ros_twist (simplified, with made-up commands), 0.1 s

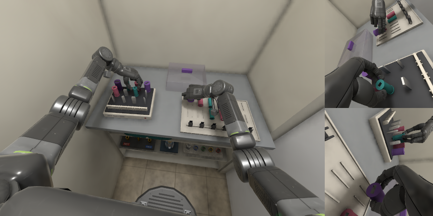R 625 -65 68, 57 2 -82, -4 100 0, 32, tips 15 23 124, 23 70 125, 6 70 125, -10 40 61, -21 40 55. L 602 260 117, 0 -4 -100, -34 94 -4, 21, tips 14 -30 124, 24 -65 126, 7 -66 125, -10 -43 56, -22 -42 51. Base. Head 9 51. Camera 70 14 642, 62 10 -78, 16 -99 0

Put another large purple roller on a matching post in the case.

right_twist: {linear: {x: -0.090, y: 0.067, z: 0.087}, angular: {x: -0.05, y: -0.50, z: 0.23}}
right_gripper: {position: 0.017}
right_thumb: {thumb_x: 0.000, thumb_y: 0.000, thumb_z: 0.000}
right_index: {index_x: 0.000, index_y: 0.000, index_z: 0.000}
right_middle: {middle_x: 0.000, middle_y: 0.000, middle_z: 0.000}
right_ring: {ring_x: 0.000, ring_y: 0.000, ring_z: 0.000}
right_little: {little_x: -0.003, little_y: 0.002, little_z: -0.013}
left_twist: {linear: {x: -0.039, y: -0.112, z: 0.093}, angular: {x: -0.07, y: 0.46, z: 0.36}}
left_gripper: {position: 0.041}
left_thumb: {thumb_x: 0.005, thumb_y: 0.073, thumb_z: -0.005}
left_index: {index_x: -0.005, index_y: -0.066, index_z: -0.004}
left_middle: {middle_x: 0.001, middle_y: -0.068, middle_z: -0.002}
left_ring: {ring_x: 0.001, ring_y: 0.006, ring_z: 0.020}
left_little: {little_x: 0.002, little_y: 0.015, little_z: 0.031}
cmd_vel: {linear: {x: 0.000, y: 0.000}, angular: {z: 0.00}}
head: {pan: 0.00, tilt: 0.00}
